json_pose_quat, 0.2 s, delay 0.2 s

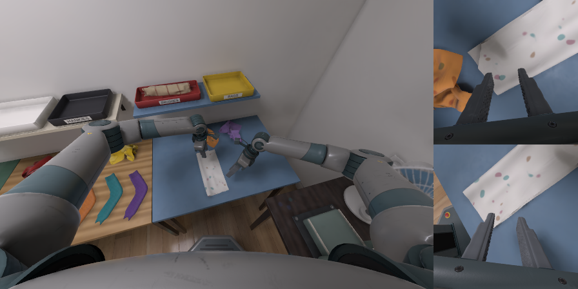R 501 -76 91, -11 45 -88, 85 -42 -32, 38. L 631 70 95, 10 -6 -99, -98 13 -11, 42. Base. Head 0 52. Camera 132 -1 806, 62 0 -79, 0 -100 0
{"right": {"position": [0.501, -0.076, 0.091], "rotation": [0.231, -0.841, -0.485, -0.069], "gripper": 0.038}, "left": {"position": [0.631, 0.070, 0.095], "rotation": [0.020, -0.656, 0.752, -0.057], "gripper": 0.042}, "base": [0.000, 0.000, 0.000], "head": [-0.001, 0.902]}

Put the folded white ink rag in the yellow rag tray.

{"right": {"position": [0.521, -0.065, 0.089], "rotation": [0.181, -0.782, -0.592, -0.073], "gripper": 0.042}, "left": {"position": [0.605, 0.078, 0.093], "rotation": [-0.003, -0.702, 0.710, -0.062], "gripper": 0.045}, "head": [-0.001, 0.901]}
